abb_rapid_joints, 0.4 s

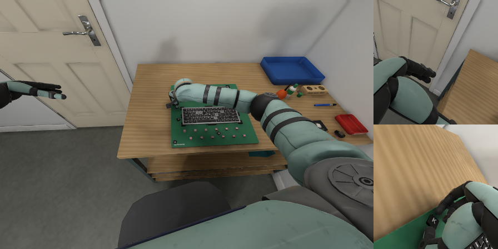R joints 63 37 -64 84 56 -69 72, 590 -88 828, 0 0 -100, 97 23 0, 13, tips 14 21 90, 14 57 91, 6 37 62. L joints 34 94 -15 131 91 -60 134, 465 241 1102, 27 -78 -57, -79 -52 33, 81, tips 13 10 103, 18 -89 104, 3 -89 105. Torso joints 248. Camera 128 -19 1359, 51 -16 -84, -26 -97 3
T_ROB_R: MoveAbsJ [63.0,36.6,-63.7,84.0,55.9,-69.4,72.4], vmax, fine, tool0;
T_ROB_R: g_MoveTo 12.8;
T_ROB_R: Set_thumb [13.9,21.3,90.3];
T_ROB_R: Set_index [14.4,56.9,91.3];
T_ROB_R: Set_middle [5.6,36.5,62.1];
T_ROB_L: MoveAbsJ [33.9,94.2,-14.8,131.4,91.4,-59.5,134.5], vmax, fine, tool0;
T_ROB_L: g_MoveTo 80.6;
T_ROB_L: Set_thumb [12.7,10.3,103.3];
T_ROB_L: Set_index [17.8,-89.0,104.3];
T_ROB_L: Set_middle [3.4,-89.5,105.3];
Set_torso [247.6];

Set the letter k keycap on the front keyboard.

T_ROB_R: g_MoveTo 3.9;
T_ROB_R: Set_thumb [14.9,26.3,90.3];
T_ROB_R: Set_index [15.2,48.5,91.3];
T_ROB_R: Set_middle [5.6,36.5,62.2];
